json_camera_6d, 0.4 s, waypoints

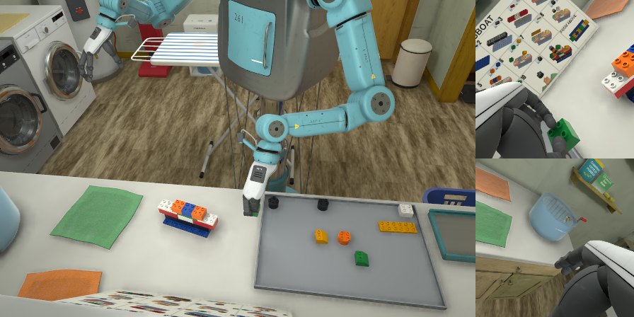R -434 -285 1090, 4 73 68, -73 49 -48, 96, tips 15 -12 123, 21 106 124, 4 106 125. L 43 132 886, 5 73 68, 34 -65 68, 8, tips 18 -31 107, 18 -62 108, 6 -45 63. Base. Camera 794, -5 -73 -68
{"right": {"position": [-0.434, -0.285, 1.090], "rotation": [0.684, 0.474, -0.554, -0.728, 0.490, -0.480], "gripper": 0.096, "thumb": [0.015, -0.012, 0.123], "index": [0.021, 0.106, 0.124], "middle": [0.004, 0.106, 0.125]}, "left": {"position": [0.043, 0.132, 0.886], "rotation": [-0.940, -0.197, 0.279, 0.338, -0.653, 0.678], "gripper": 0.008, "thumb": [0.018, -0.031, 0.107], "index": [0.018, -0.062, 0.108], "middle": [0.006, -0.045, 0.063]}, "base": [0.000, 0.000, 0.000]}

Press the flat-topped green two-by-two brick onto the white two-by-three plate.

{"right": {"position": [-0.434, -0.285, 1.090], "rotation": [0.685, 0.473, -0.555, -0.728, 0.490, -0.480], "gripper": 0.096, "thumb": [0.015, -0.012, 0.123], "index": [0.021, 0.106, 0.124], "middle": [0.004, 0.106, 0.125]}, "left": {"position": [-0.053, 0.131, 0.886], "rotation": [-0.914, -0.242, 0.325, 0.403, -0.633, 0.661], "gripper": 0.000, "thumb": [0.018, -0.040, 0.102], "index": [0.020, -0.053, 0.103], "middle": [0.006, -0.044, 0.063]}, "base": [0.000, 0.000, 0.000]}
